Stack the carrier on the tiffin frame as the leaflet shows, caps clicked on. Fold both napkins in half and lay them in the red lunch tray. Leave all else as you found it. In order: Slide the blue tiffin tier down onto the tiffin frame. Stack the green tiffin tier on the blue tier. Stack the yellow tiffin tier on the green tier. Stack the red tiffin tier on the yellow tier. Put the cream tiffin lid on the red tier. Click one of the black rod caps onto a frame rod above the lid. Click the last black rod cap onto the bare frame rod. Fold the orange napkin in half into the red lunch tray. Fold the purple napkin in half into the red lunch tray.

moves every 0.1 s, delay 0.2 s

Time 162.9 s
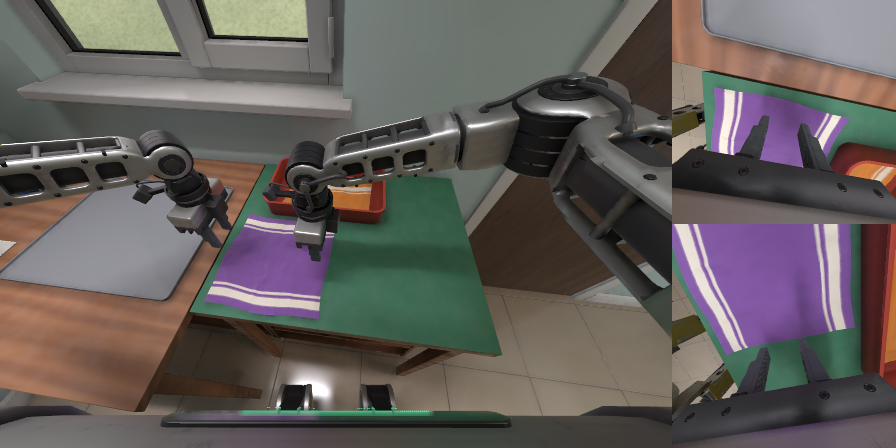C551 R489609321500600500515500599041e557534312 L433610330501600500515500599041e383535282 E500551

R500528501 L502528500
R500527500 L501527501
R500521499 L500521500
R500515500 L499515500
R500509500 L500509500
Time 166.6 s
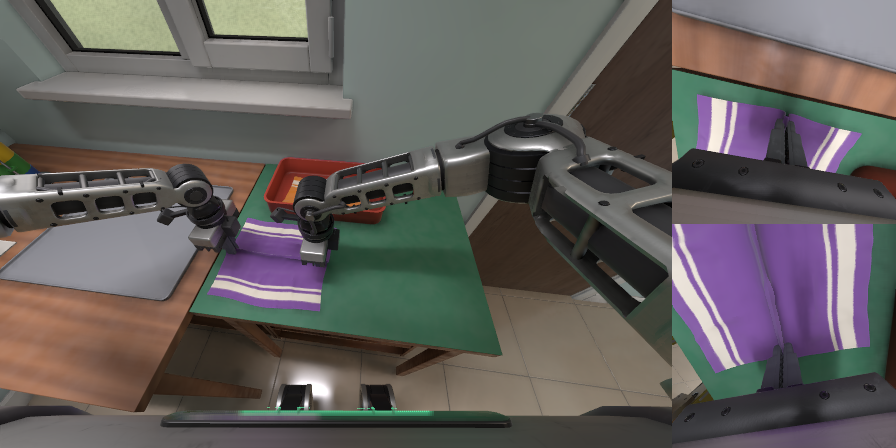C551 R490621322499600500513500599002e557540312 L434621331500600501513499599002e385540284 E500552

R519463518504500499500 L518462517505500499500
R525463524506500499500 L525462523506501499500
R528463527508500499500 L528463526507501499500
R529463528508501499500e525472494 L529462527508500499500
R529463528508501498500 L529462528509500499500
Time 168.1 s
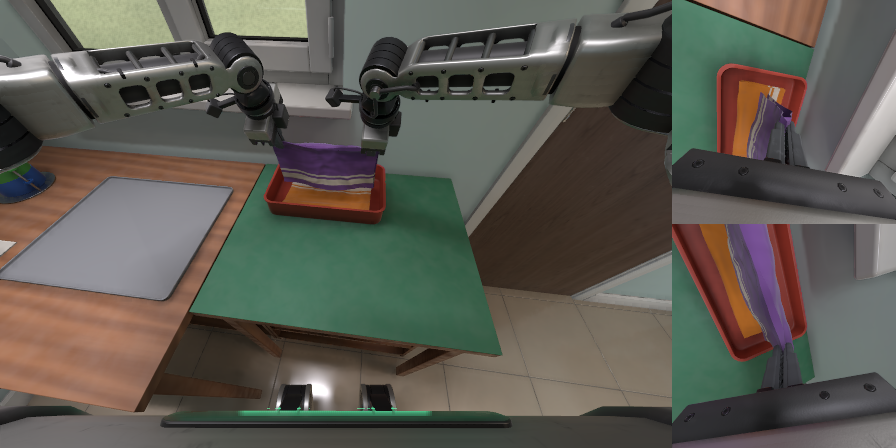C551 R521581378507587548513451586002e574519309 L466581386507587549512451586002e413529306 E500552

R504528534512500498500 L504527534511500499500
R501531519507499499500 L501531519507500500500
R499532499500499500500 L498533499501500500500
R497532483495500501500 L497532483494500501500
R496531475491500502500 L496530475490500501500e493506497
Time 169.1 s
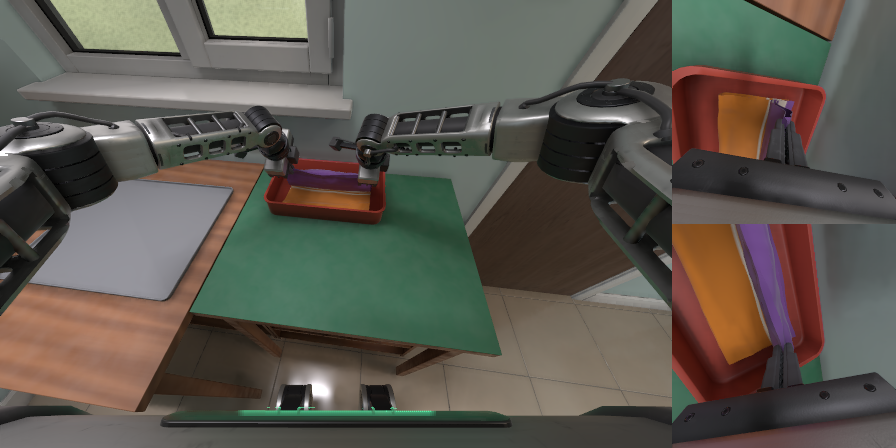C551 R521612377506590543512457589002e569535311 L465612385506590543513456589002e418543307 E500551

R497522478489500502500 L497522478489500502500
R497519480490500501500 L498520480490500502500
R498515485492500501500 L498515485492500501500
R499510491495500501500 L498510491495500500500
R500505496 L499504495498500500500
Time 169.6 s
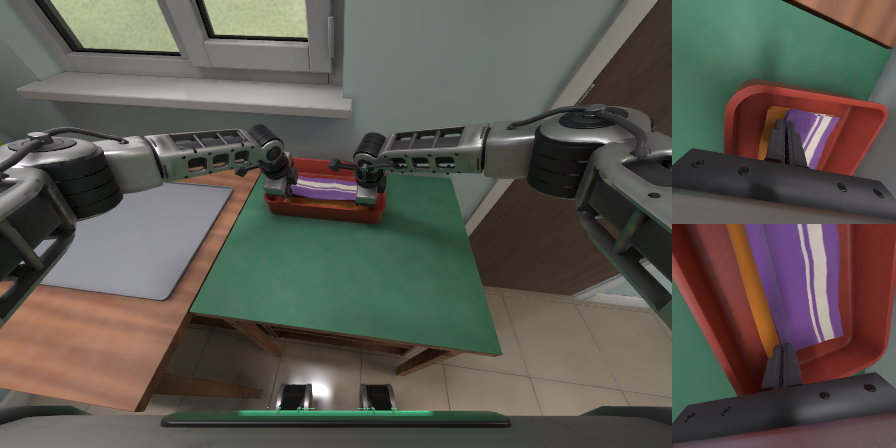C551 R519621367504596528513472595002e569540310 L464621375504596527514472595002e418546307 E500551

hold
hold
L500500501
hold
R500500500500500500516 L500500500500500500516
hold
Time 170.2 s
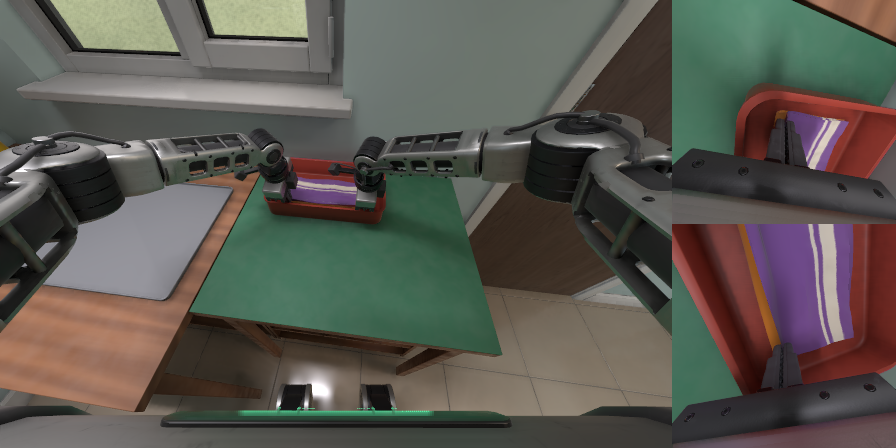C551 R519622366503597526513474596002e569541310 L464622374504597526514474596002e418547307 E500551

L500500500
hold
R500499500 L500499500
R500495499 L500495499
R500489497 L500489498
R499480495 L500480496
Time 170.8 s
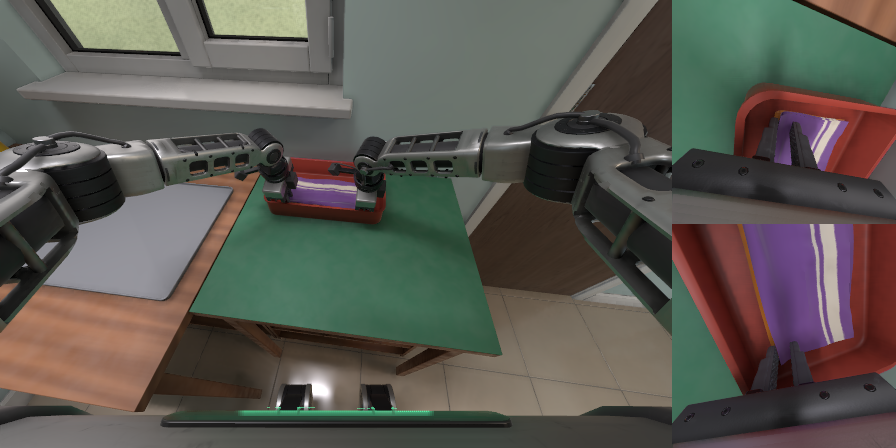C551 R519622366503597526513474596018e569540310 L463622374504597526514474596018e418546306 E500551

R499471493 L499471494
R499464491e509475499 L498464491e485478497
R499460487500500500515 L496461487500500500515
R503463479 L491463481
R508468472499500500520 L485468475499500500532
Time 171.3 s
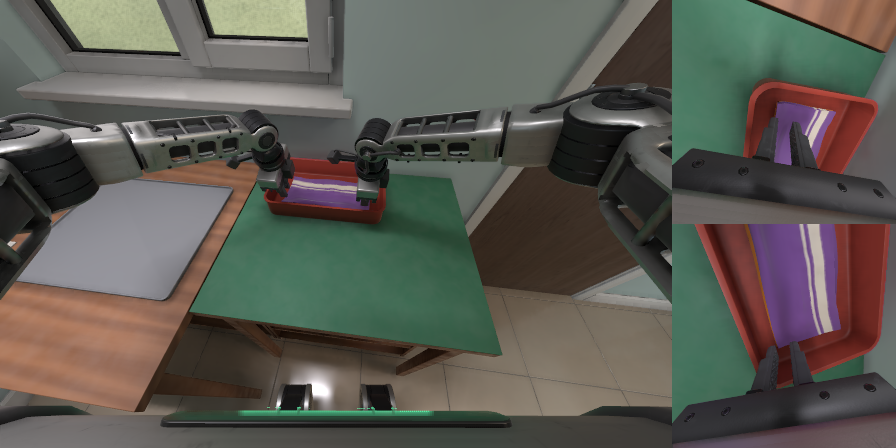C551 R519608362503596526513474596019e575530310 L463607370504596526514473595018e411537305 E500551

R512475465 L478476470
R516481460500501500518 L474481466500500500518
R517484459 L472484465
R516486461499500499500 L474486468
R512490471 L480490476
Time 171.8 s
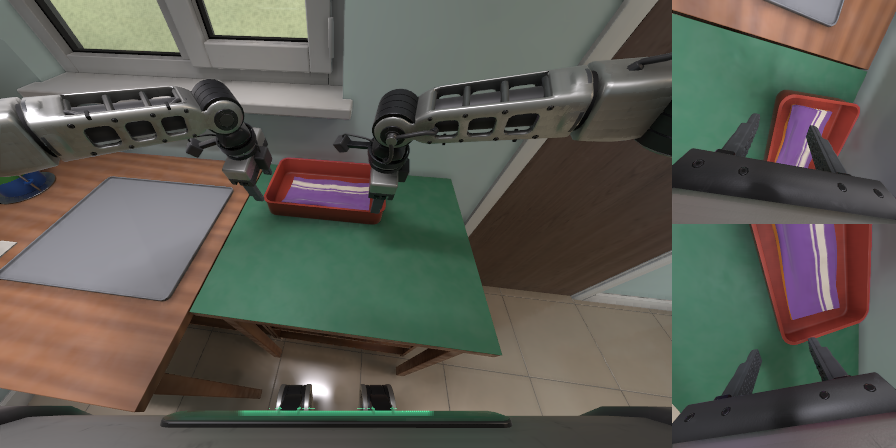C551 R525593344503596526514473595070e589521303 L452593355504596526514473595070e393531293 E500551

R508494482 L487494485
R504497492 L494498493
L498500498
R500500500500500500500
hold
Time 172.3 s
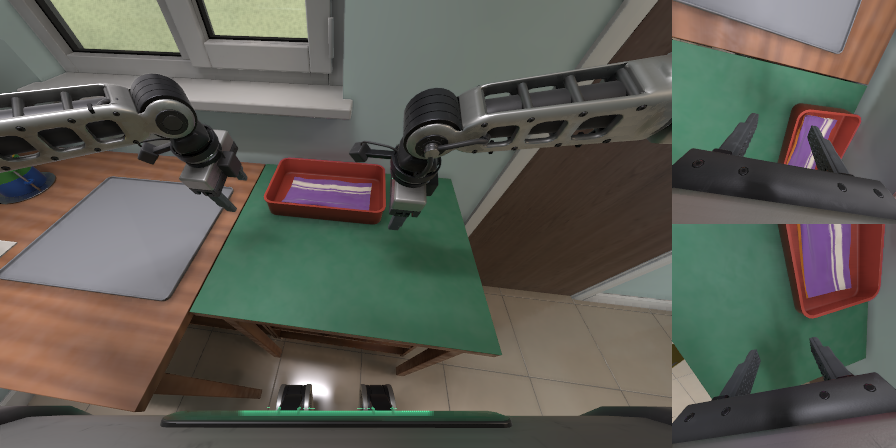C551 R529588333504597526514474596070e595519300 L444589345504596526514473595070e386530286 E500551

hold
hold
hold
hold
hold
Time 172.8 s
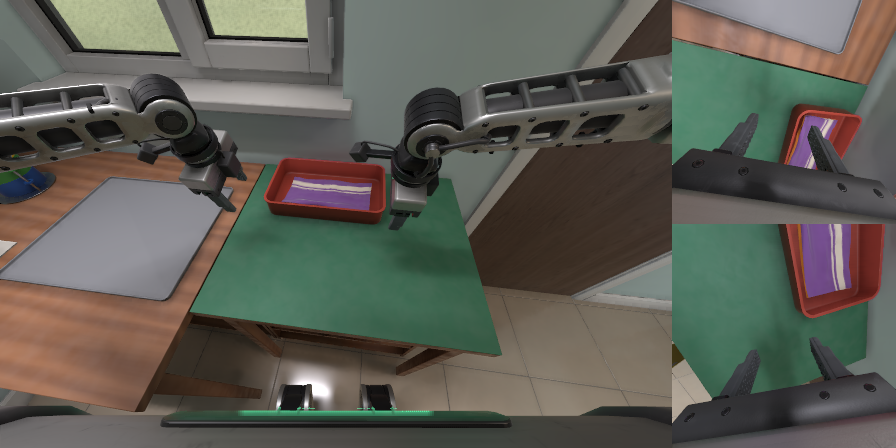C551 R529588333504597526514474596070e595519299 L444589345504596526514474596070e386530286 E500551

hold
hold
hold
hold
hold
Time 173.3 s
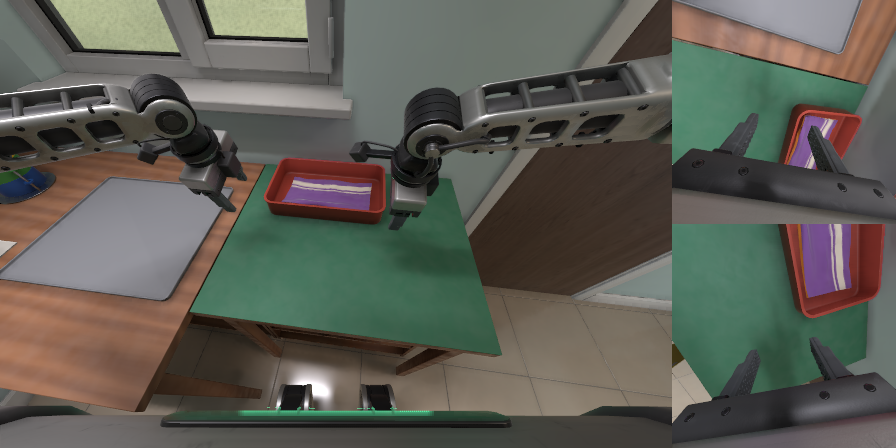C551 R529588333504597526514474596070e595519299 L444589345504596526514474596070e386530286 E500551

done
